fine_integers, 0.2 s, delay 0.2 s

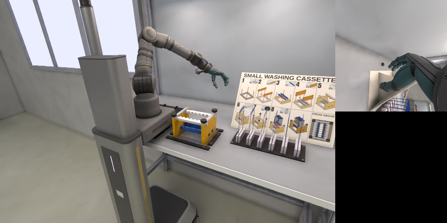R 462 -249 169, -24 -40 -88, 70 -71 13, 45, tips 12 10 105, 18 68 105, 3 68 105. Base. Camera -618 -627 502, 74 54 -40, 56 -82 -8
46210,-24910,16855,25997,10166,-5553,4532,1214,1022,10463,1787,6788,10538,349,6840,10536,0,0,0

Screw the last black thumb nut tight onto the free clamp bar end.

46015,-24900,16954,25993,10157,-5523,4520,1233,1030,10466,1819,6802,10545,345,6834,10541,2227,-3,0
